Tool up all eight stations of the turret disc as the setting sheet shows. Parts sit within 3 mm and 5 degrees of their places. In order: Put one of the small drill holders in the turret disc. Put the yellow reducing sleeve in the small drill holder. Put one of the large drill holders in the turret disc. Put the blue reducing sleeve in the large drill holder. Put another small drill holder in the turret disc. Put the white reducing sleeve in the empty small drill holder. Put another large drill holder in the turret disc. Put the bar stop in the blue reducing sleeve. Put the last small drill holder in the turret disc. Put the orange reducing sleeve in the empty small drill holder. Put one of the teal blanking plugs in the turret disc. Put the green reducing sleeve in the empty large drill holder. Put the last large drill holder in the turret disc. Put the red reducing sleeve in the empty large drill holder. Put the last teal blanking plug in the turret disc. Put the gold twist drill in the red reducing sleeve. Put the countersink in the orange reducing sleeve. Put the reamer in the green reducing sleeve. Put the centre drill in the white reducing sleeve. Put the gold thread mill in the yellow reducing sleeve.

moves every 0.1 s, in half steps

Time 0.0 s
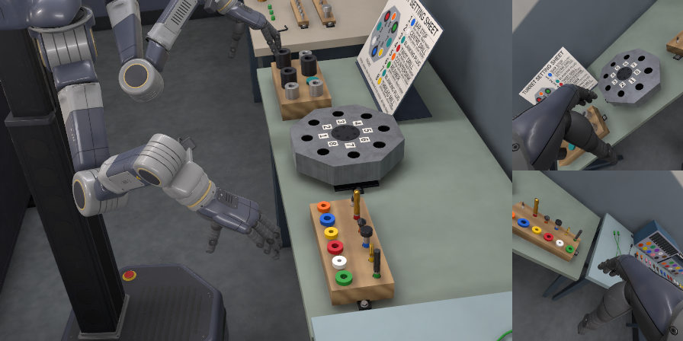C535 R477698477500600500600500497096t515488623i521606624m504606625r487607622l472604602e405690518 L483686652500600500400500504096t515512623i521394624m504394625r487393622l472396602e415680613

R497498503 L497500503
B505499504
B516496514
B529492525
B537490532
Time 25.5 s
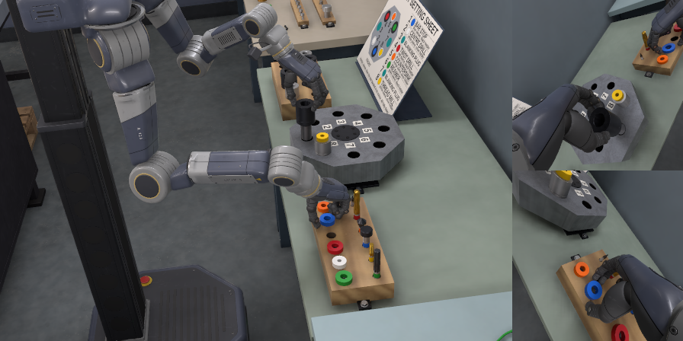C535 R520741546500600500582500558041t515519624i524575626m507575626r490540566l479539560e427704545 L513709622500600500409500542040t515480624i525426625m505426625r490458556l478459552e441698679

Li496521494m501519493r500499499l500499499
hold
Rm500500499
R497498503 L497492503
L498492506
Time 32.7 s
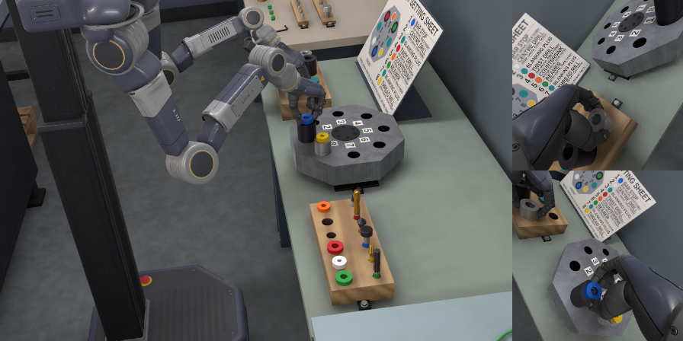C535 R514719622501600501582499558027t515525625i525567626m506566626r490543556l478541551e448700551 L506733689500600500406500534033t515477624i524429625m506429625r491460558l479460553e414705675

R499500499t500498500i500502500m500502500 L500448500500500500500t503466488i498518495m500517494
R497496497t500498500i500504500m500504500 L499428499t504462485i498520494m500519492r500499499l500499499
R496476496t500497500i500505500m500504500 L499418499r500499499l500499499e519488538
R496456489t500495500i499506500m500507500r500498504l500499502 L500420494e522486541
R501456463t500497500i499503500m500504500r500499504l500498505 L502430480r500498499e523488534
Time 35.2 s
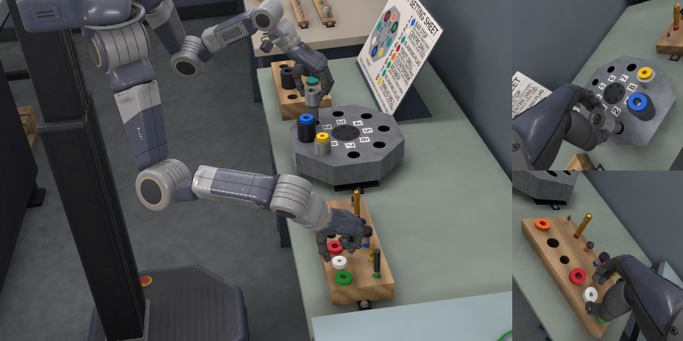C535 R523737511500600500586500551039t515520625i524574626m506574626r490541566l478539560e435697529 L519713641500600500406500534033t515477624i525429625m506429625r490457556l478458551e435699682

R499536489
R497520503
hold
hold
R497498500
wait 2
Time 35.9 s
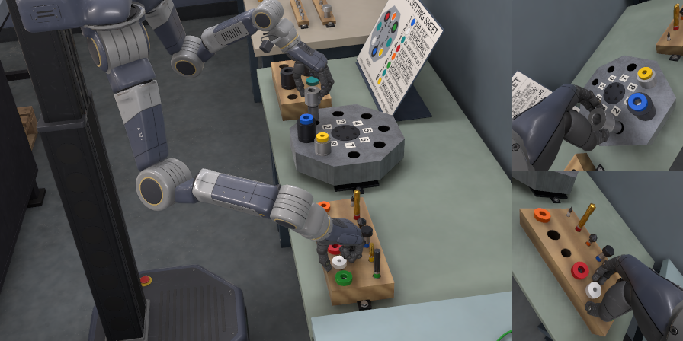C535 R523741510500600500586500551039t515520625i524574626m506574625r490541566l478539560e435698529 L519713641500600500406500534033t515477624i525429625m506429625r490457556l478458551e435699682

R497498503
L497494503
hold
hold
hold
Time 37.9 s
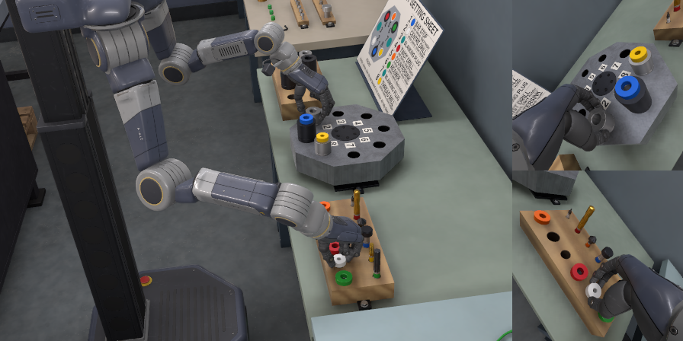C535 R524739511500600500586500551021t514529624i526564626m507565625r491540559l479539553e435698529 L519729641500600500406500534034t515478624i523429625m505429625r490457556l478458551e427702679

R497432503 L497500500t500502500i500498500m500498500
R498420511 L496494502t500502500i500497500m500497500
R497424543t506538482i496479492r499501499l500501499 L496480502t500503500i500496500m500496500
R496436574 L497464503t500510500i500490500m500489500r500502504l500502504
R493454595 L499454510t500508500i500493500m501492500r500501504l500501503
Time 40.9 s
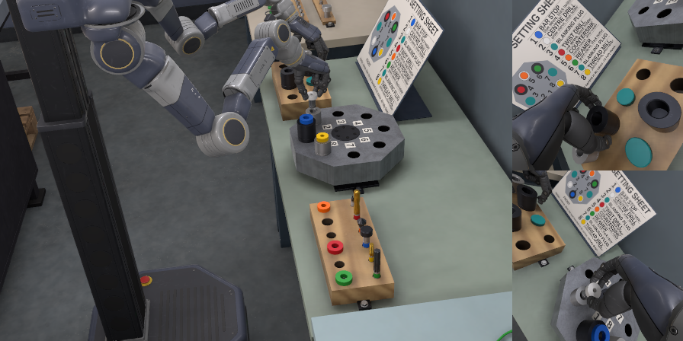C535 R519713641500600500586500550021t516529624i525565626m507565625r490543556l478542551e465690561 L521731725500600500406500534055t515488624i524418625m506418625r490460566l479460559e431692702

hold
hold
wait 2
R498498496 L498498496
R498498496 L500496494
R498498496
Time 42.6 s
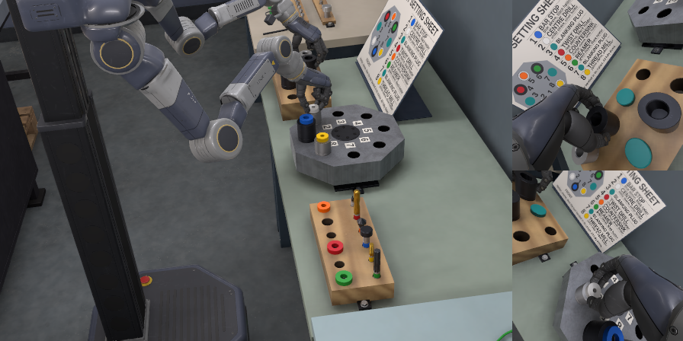C535 R520723641500600501586500551021t516529624i525564626m507565625r490543556l478542551e461693560 L521731725500600500406500534042t515481624i524424625m506425625r490460565l479460558e431692702

R497504497 Lt504462487i498519495m499518493r500500497l500500497
L500498497t504461487i498521495m499520493r500500497
Li498522495l501499498
Lr500500497l501499498
Rt504530488i496483494m499486494 L499496499t504461486i498521495l500500498
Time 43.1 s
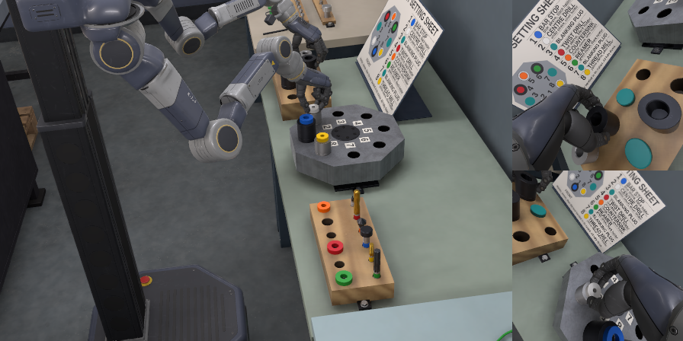C535 R520723641500600501586499551021t516529624i525564626m507565625r490543556l478542551e461693560 L522731725500600500406500534040t515481624i524425625m505426625r491460560l479459554e431692702

Rt501511497i498494498m500495498 L497482497r499500497l500500498
R497502497t500499500i500501500m500501500 L497462497
R498500496t500499500i501502500m500502500 L501428499r500499498l500499498
R497494495t500498499i501504500m500504500 L500402497e510478528
R495476493t500497499i500504500m500505500 L499394492e512476529
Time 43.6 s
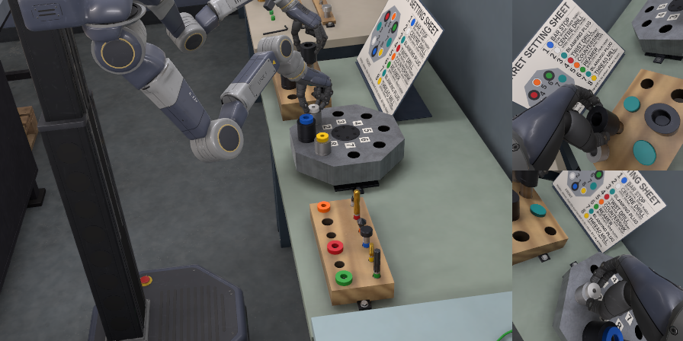C535 R520722641500600500586500551028t515525624i526568625m507568625r490543556l478542551e461693560 L522717725500600500406500534040t515481624i524425625m505426625r490459557l479459552e432690704

R498456487t500495500i499506500m500507500r500500503l500498504 L502410480t505461486r499499499l500499499e517480520
R503452463t500497500i499504500m500503500r500499504l500499503 L514430454e519488506
R509458433i499502500r500498507l501498506 L522450426e519494493
R513474410500500500500i499500500r500499504l500500503 L527466409r500498499e522500484
R516488397r500501503l500500503 L528476405e522504482
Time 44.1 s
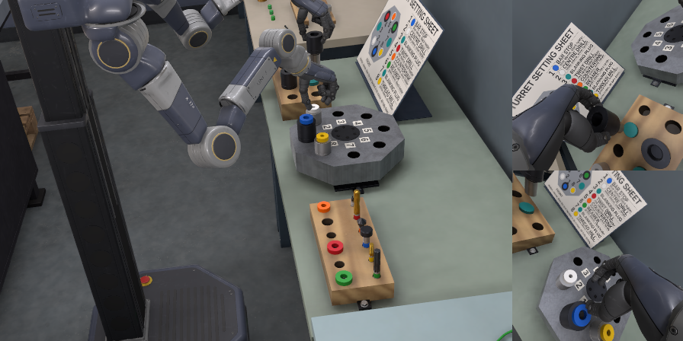C535 R522712625500600500586500550035t515522624i524572625m507572625r490541563l478540557e460694554 L527705708500600500406500534040t515481624i524425625m505426625r490457556l478458551e436688704

R515498393r500500502l500500502 L528482405e523502480
R513502394r500500502 L528486405e526500480
R515504396 L528488405e527500478
R515506396r500499501l501500501 L528488405e530498478
R516506394r500499501 L529488403e533494481
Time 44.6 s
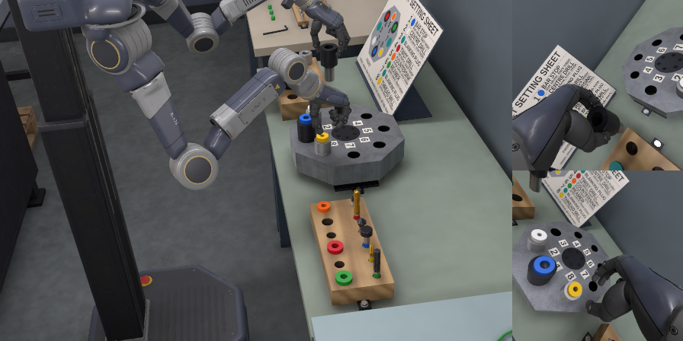C535 R527714596500600500586500550035t515522624i524572625m507572625r490541565l479540559e449698544 L535704682500600500406500534040t515481624i524425625m505426625r490457556l478458551e443689698

R516506394r500499501 L529488403e534490479
R516506394 L528488405e538488478
R515506396 L527488406e540486476
R515508396 L527488406e542484473
R516506397 L528486405e545480470
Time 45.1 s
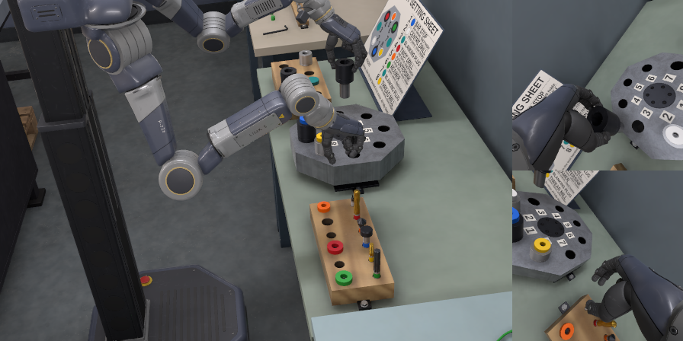C535 R532716567500600500586500550035t515522624i524572625m507572625r490540566l479540559e443699538 L544703656500600500406500534040t516481624i524425625m505427625r490457556l478458551e453686691

R516506394 L528488405e545478467
R515506396 L528488405e546474463
R516506397 L528488408e544472459
R515510398 L528488408e545470455
R514518400 L527490406e544468451
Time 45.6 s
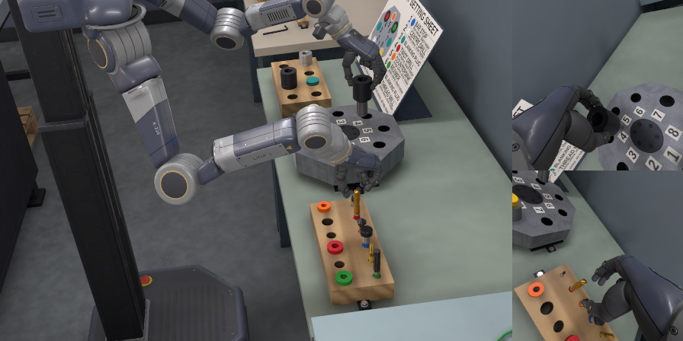C535 R537719539500600500586500551035t515522624i524572625m507572625r490540566l479540559e444695530 L552703629499600500406499534040t516481624i524425625m505427625r490457556l478458551e465680680

R514528406 L527492409e539466447
R510542426 L527500412t503461486m501518494e535466443
R505552451 L523508419e526468446
R501548477 L515516444
R497536495 L507518471
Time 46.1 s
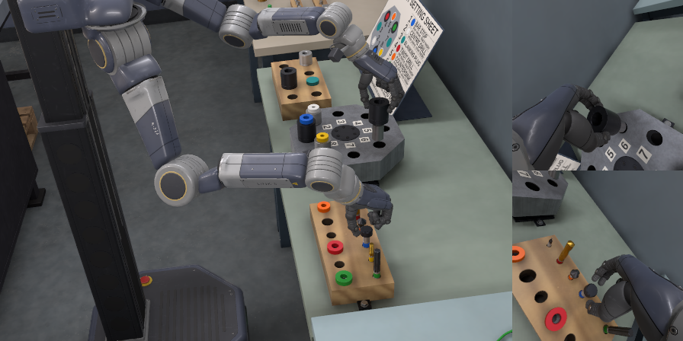C535 R540732523500600501586500550035t515522624i524572625m507572625r490540566l479540559e445693526 L559708608499600500406499534040t515481624i525425625m507426625r490457556l478458551e473672666

R496518504 L500510494
hold
hold
hold
hold
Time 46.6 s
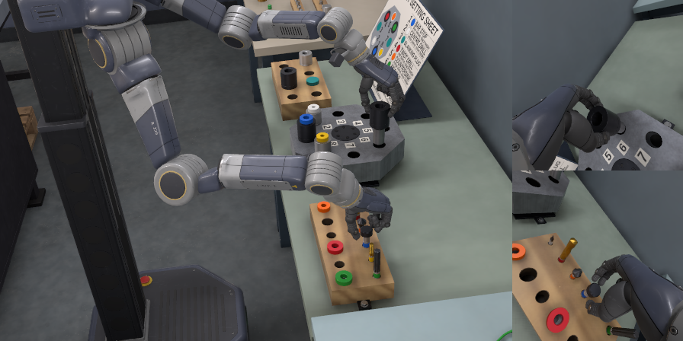C535 R540733524500600500586500550035t515522624i524572625m507572625r490540566l479540559e445693527 L559709608500600500406500534040t515481624i525425625m507426625r490457556l478458551e473672664

hold
R495496503
R495496506 L495488506
Lt504461486i496522494
hold
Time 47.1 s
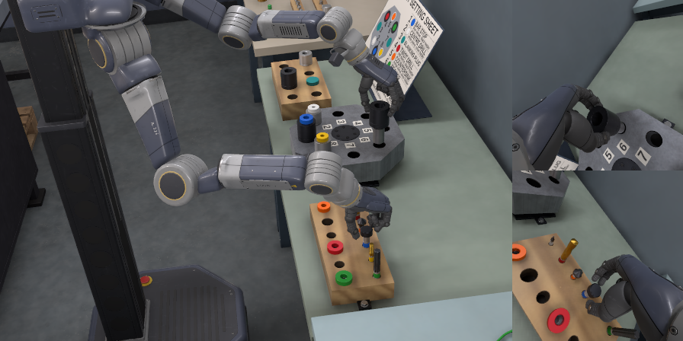C535 R539733524500600500586500550035t515522624i524572625m507572625r490540566l479540559e445694527 L559709608500600500406500534040t515481624i524425625m507426625r490457556l478458551e473673665

hold
Rt500502500i500496500m499497500
R497500500t500504500i500495500m499495500
Ri500495500
Rt500503501i500495500m500495500
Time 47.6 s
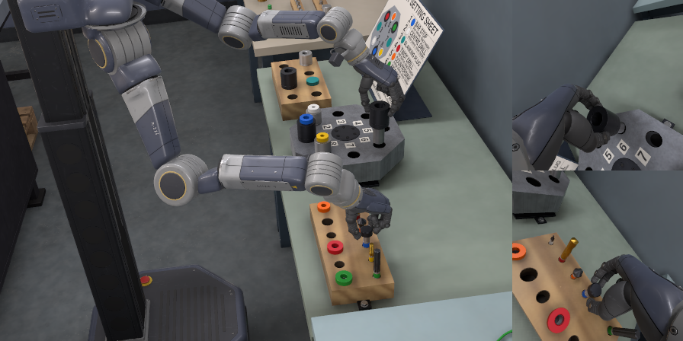C535 R540734524500600500586500550027t515525624i524567626m506567625r490540566l479540559e445694527 L559709608500600500406500534040t515481624i523425625m506426625r490457556l478458551e473673665

Rt500503501i500495500m500496500
Rt500503500i500494500m500495500
Rt500505500i500499500m500495500
Rt500503499i499498499m500500499
Rt500509498i499495499m500498499r500500499l500500499
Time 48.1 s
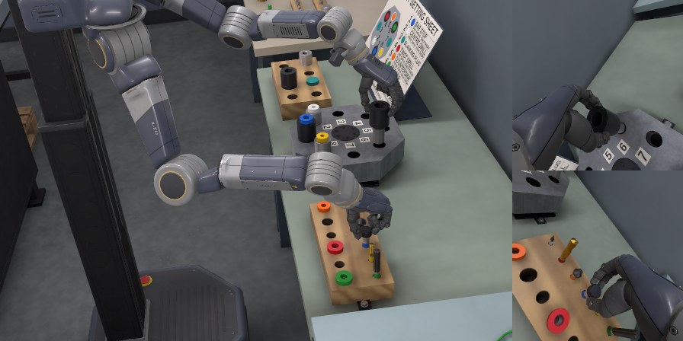C535 R540733524500600500586500550022t515527625i524564626m506564625r490540566l479540559e445693527 L559709608500600500406500534040t515481624i523425625m506426625r490457556l478458551e473673665

Rt500511497i499493498m500496498r500500497l500500497
hold
Rt501511497i499493498m500494498r500500497l501500498
Rr500500497l501501498
Rr500500497l501501498
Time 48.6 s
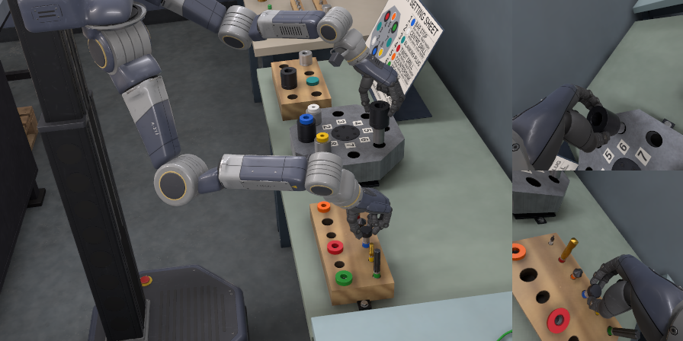C535 R540733524500600500586500550020t515529624i524563626m506563625r490540561l479540555e445694527 L559709608500600500406500534040t515481624i523425625m506426625r490457556l478458551e473673665

Rr500500497l500500498 L496490502
Rr500500497l500500498 L497500503
Rt502511497l500500498 L500514503
Rr500501498l500501498 L497526503
L496532502
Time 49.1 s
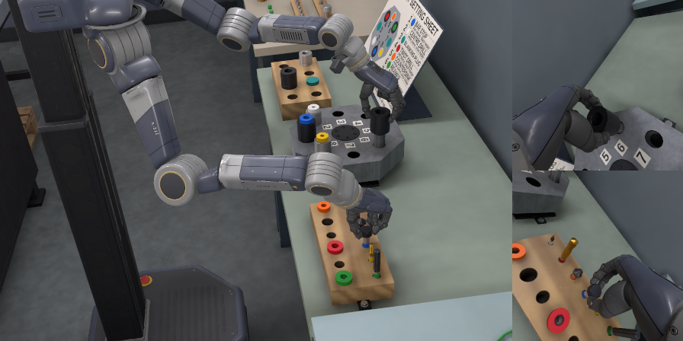C535 R540733524500600500586500550020t516529624i524563626m506563625r491540557l479541552e445694527 L559715608500600500406500534040t515481624i523425625m506426625r490457556l478458551e472674664

L496540502
Ri498493498r499501499l500501499 L496542502
L496530502
L494516500
Rr500502499 L496502502
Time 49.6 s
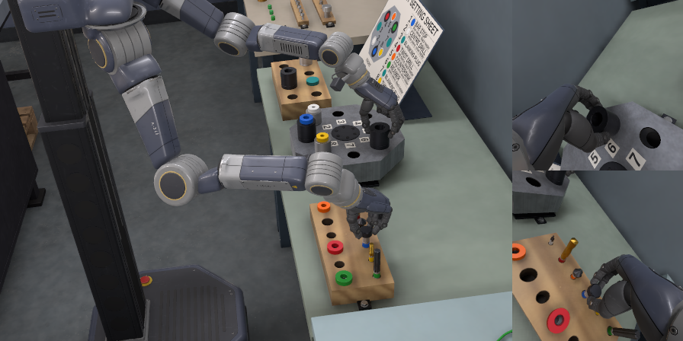C535 R540733524500600500586500550020t516528624i524563626m506563625r490541556l478542551e445694527 L559725608500600500406500534040t515481624i523425625m506426625r490457556l478458551e470677663

hold
hold
hold
R497484500 L496502502t502479495i499511498m500510497
R496468502 L496500502t500499500i500500501m500501500
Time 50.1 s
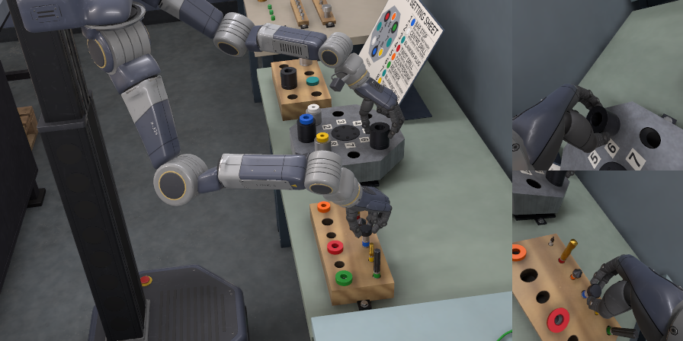C535 R539732524500600500586500550020t516528624i524563626m506563625r490543556l478542551e445693527 L559725608500600500406500534041t515482624i523425626m506426625r490457556l478458551e470677663

R497446500 L496498502t500501500i500498500m500498500
R499428501 L496492502t500502500i500497500m500497500
R498416506t501513497i499492498m500494498e516480476 L496472502t500503500i500497500m500496500
R494414513t501515496i499491497m500493497 L495452506t500507500i500494500m500494500r500501502l500501501
R490418529 L490444523t500504500i500497500m500496500r500503503l501503503
